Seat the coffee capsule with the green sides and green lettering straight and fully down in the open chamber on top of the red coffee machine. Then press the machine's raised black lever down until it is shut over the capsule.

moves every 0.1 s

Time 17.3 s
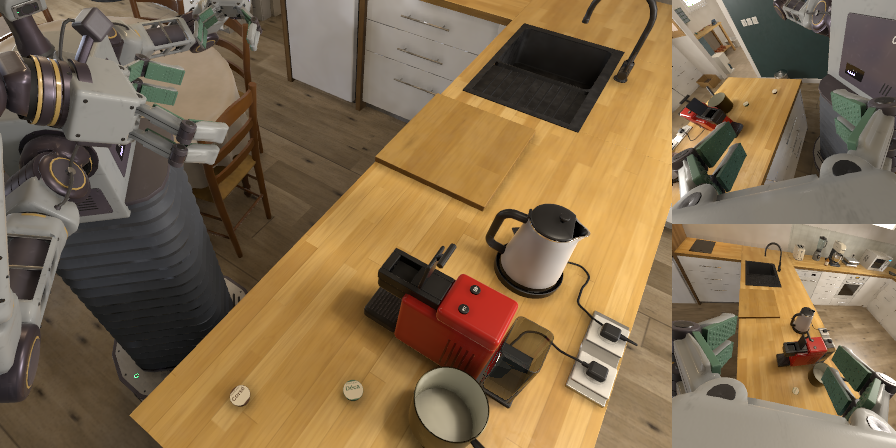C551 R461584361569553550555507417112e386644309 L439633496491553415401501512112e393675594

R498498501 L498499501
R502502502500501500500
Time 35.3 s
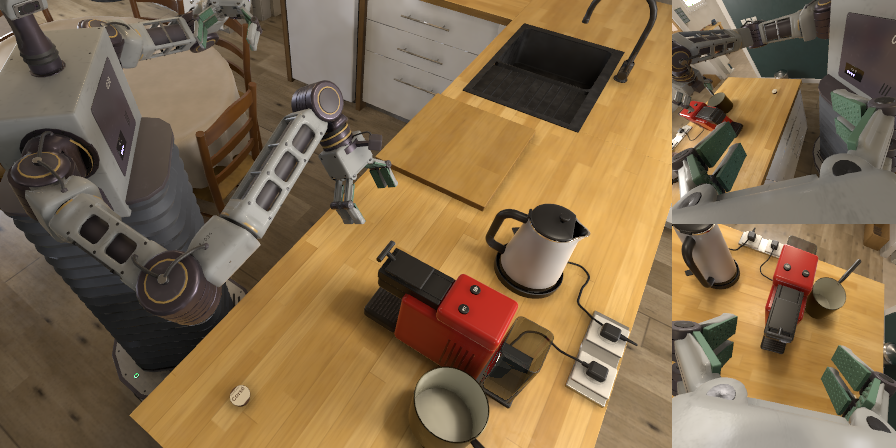C551 R522669402547582466441500419112e439654343 L439633497491553415401501512112e393675594

hold
hold
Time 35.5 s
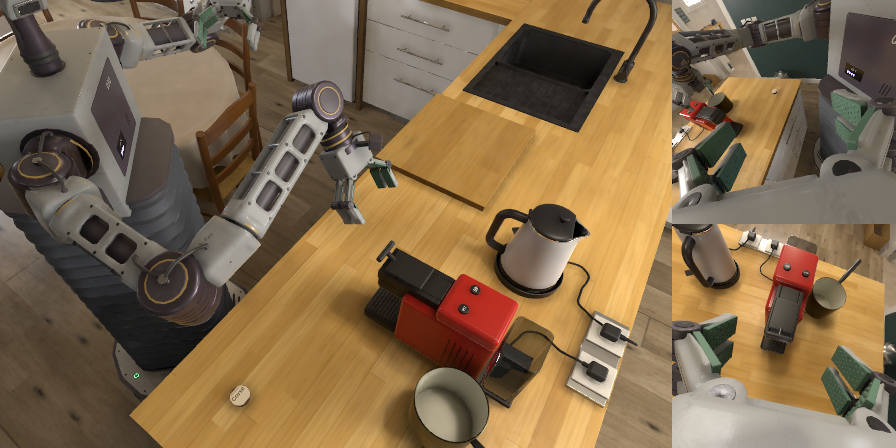C551 R522669402547582466442500419112e439654343 L439633497491553415401501512112e393675594

hold
hold
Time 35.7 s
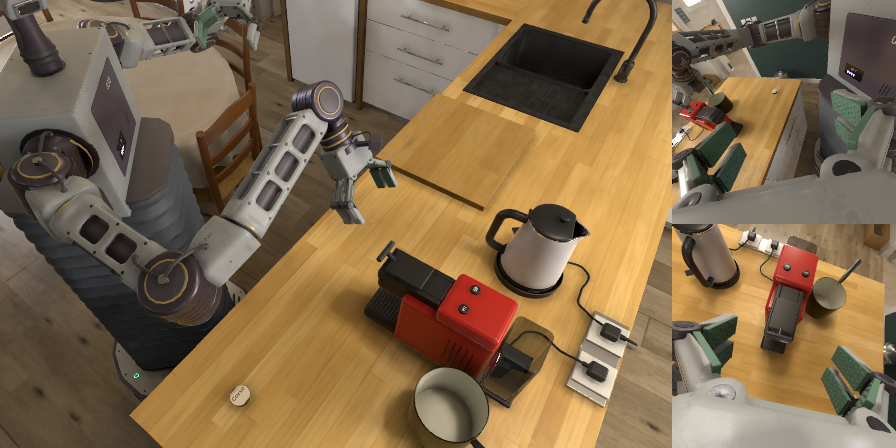C551 R522669402547582466442500419112e439654343 L439633497491553415401501512112e393675594

hold
hold
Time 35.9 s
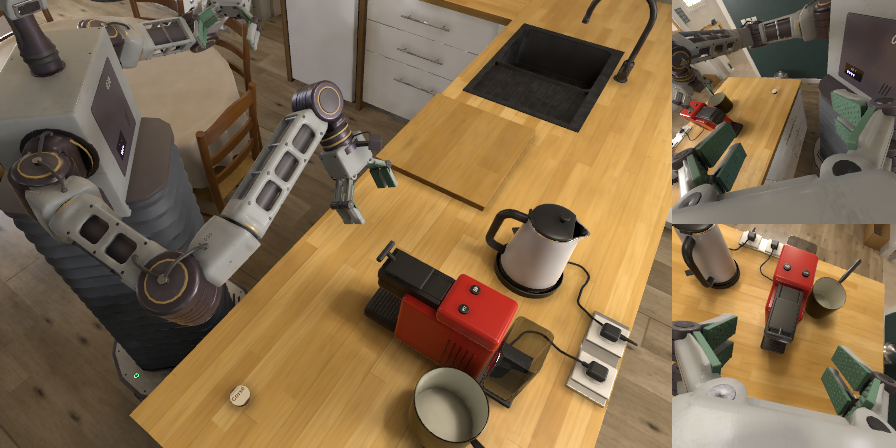C551 R522669402547582466442500419112e439654343 L439633497491553415401501512112e393675594

hold
hold
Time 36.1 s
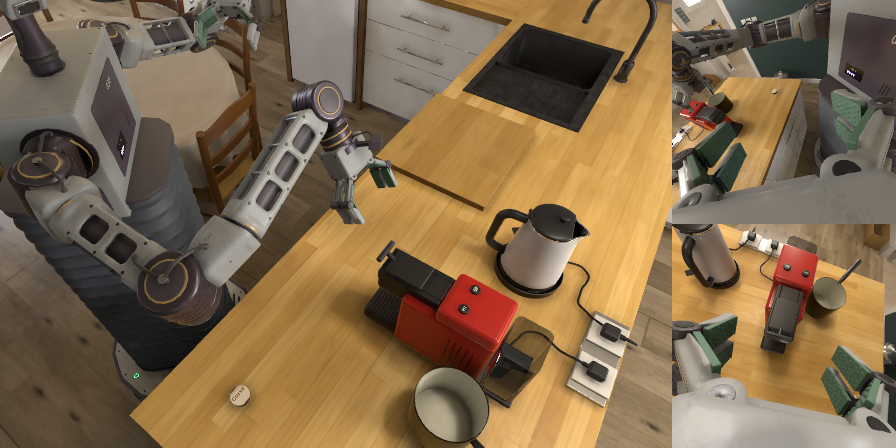C551 R522669402547582466442500419112e439654343 L439633497491553415401501512112e393675594

done
